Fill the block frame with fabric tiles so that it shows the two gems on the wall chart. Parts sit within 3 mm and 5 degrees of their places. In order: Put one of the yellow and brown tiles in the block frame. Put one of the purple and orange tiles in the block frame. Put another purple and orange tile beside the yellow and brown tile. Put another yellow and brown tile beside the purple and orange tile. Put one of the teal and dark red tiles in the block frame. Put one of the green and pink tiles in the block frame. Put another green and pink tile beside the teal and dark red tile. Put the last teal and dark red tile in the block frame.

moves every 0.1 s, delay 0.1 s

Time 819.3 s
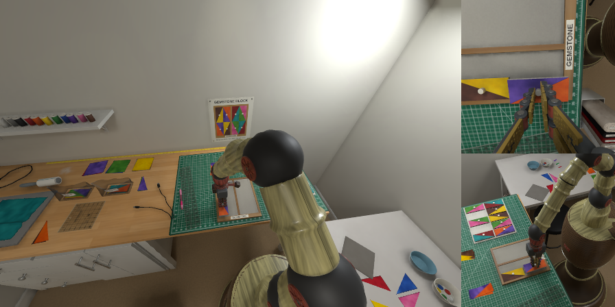C544 R490699361500600500512500401010e521550299

hold
R502504499
R503509500500499500500
R503510500
R501507500
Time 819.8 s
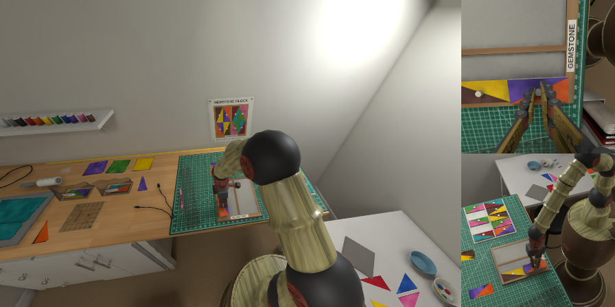C544 R491702361500600500512500401010e520551301

R501503500
R501500500
R501499501
R501499501
R501500501
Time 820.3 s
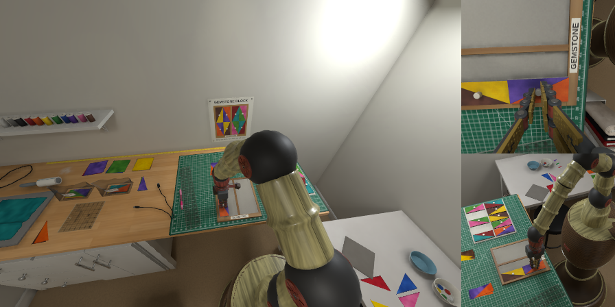C544 R491703362500600500513500401010e519552302

R500501500
R499502499
R498501499
hold
hold
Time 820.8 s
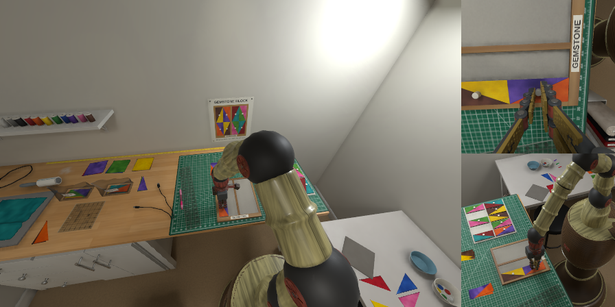C544 R490705362500600500512500401010e518553303

hold
R501499499500500500518
hold
hold
hold
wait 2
